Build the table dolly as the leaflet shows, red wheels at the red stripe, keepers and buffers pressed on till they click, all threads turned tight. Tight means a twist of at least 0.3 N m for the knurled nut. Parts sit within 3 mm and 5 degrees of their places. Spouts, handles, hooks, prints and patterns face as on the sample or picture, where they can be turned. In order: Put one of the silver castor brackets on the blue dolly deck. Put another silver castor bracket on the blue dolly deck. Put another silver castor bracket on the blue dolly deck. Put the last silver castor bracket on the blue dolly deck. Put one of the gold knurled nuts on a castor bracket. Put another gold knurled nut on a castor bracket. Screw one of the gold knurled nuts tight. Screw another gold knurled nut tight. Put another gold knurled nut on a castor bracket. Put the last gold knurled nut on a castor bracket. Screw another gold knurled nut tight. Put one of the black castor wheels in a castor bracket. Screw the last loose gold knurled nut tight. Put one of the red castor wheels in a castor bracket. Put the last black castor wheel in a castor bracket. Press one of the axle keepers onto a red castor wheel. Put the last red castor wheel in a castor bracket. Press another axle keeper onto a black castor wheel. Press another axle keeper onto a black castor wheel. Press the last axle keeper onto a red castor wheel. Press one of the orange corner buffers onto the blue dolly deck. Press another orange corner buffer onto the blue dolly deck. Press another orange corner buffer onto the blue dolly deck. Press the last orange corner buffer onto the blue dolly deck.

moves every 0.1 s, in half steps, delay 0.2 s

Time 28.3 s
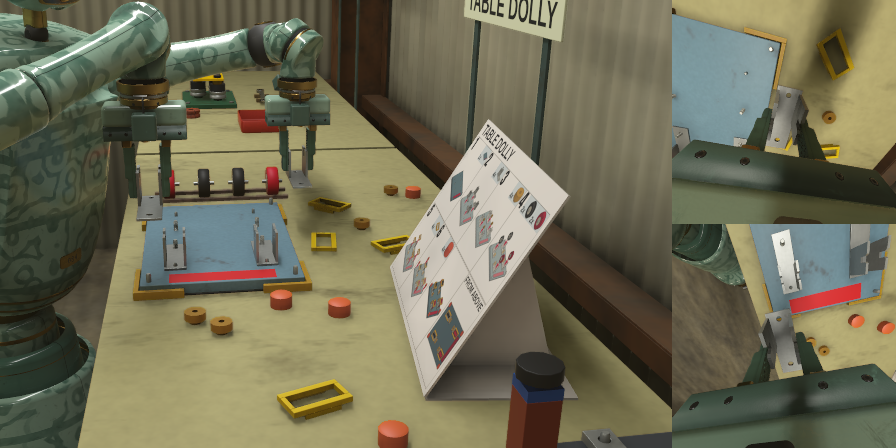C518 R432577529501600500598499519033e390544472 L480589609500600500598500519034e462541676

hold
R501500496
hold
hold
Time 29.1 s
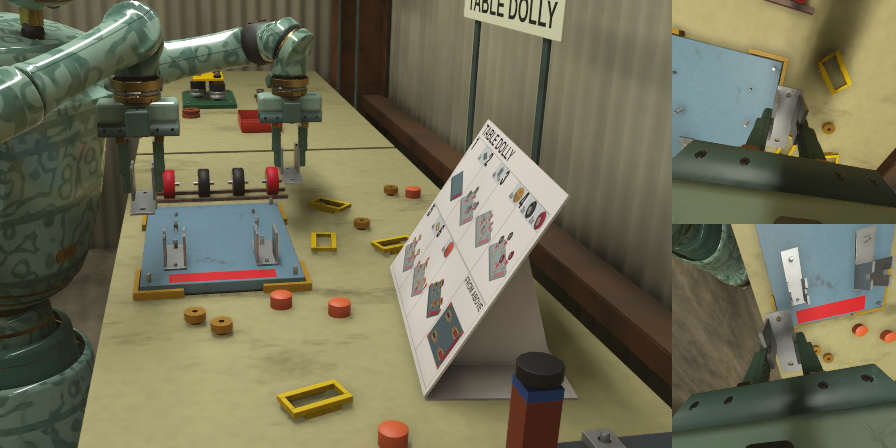C518 R431578530501600500598499519033e388544475 L479589611500600500598500519034e460541679

L463512479
L451520471
L445524468
L451526471
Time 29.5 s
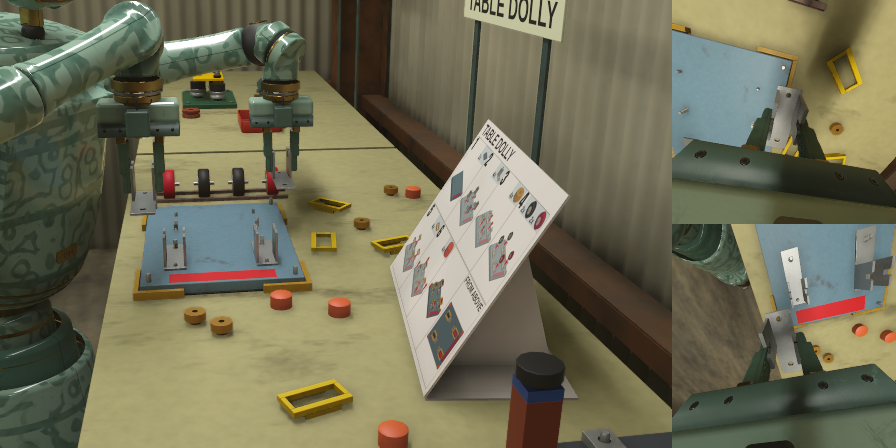C518 R431578530500600500598499519033e388544475 L471593606501600500598499519034e461542677

L460526478
L474526486
L485522492
L493512497
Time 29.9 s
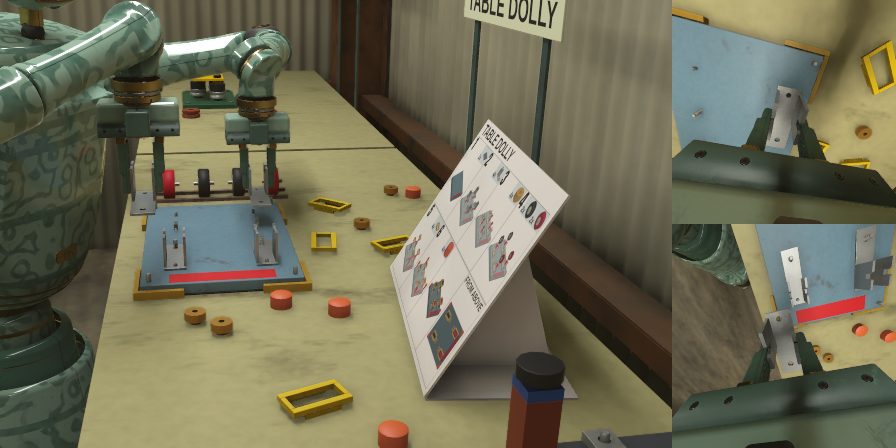C518 R431578530501600500598499519033e388544475 L464598601500600500598499519034e463544673

hold
hold
hold
hold
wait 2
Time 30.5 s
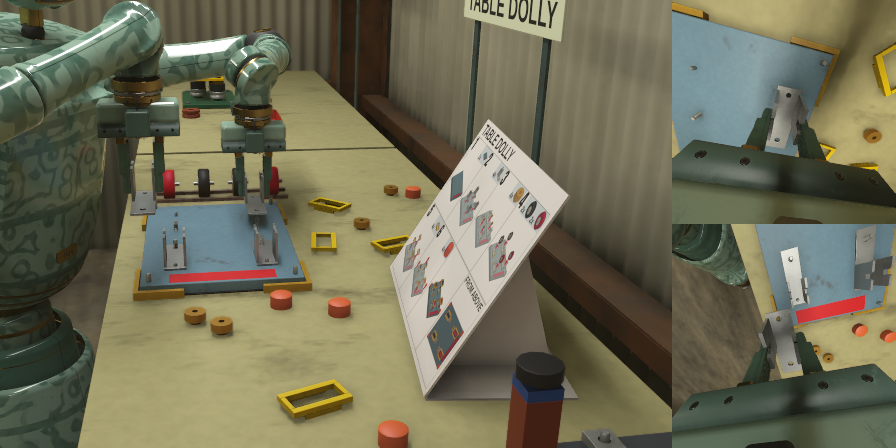C518 R431578530501600500598499519033e388544475 L464600601500600500598500519034e463545672

L498504500
L498510500
L498512502
L498510502
L498510500
L498510500
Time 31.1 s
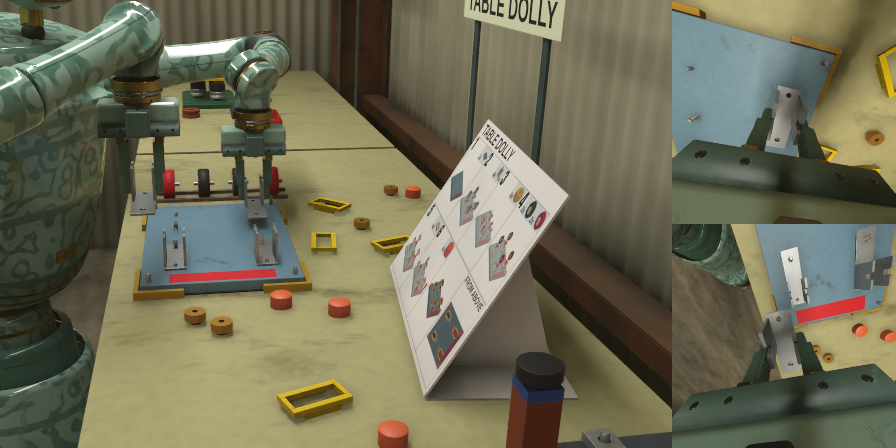C518 R431578530501600500598499519033e388545475 L464603601500600500598500519034e463547672

L498510500
L500510500498500500500
L500510500
L498510500
